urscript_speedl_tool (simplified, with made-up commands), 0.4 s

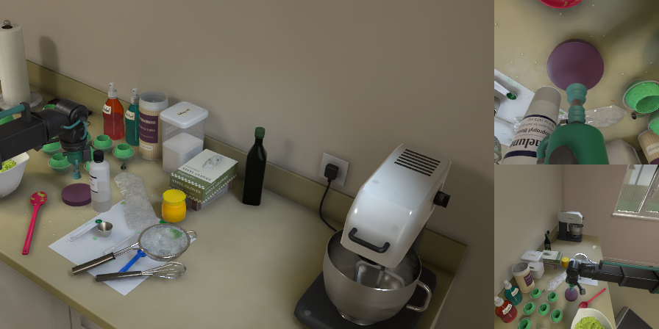R -383 882 1255, 0 100 0, -41 0 91, 40. Camera 948, 5 54 84, 100 -9 0

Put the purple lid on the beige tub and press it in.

speedl(in_tool([0.001, -0.002, 0.054, 0.00, 0.02, 0.00]), a=5)
rq_move(255)
